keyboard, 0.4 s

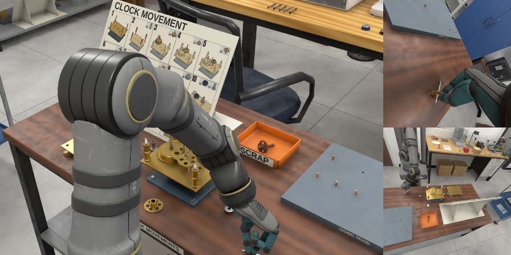R 107 670 567, -18 98 -11, 92 13 -38, 0, tips 12 33 104, 15 42 105, 5 37 58. Base. Camera 702, 0 57 82, 100 1 0

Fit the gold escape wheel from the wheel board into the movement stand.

> r29 middle 0 0 -3
